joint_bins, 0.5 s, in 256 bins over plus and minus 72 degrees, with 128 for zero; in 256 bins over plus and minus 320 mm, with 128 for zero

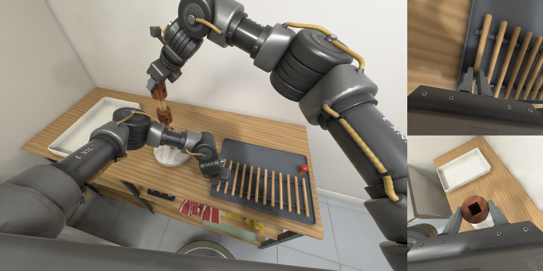R joints 98 -11 -77 60 -64 -4 97, 607 213 419, 28 58 -76, 90 -44 0, 57. L joints 70 2 -109 88 -53 -28 159, 453 -41 24, 18 -23 -96, -19 -96 20, 11. Torso joints 856. Base. Camera 126 7 727, 64 6 -77, 9 -100 0

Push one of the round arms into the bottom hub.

128 127 128 127 128 128 128 109 130 144 135 152 129 122 137 0 128 128 128 128
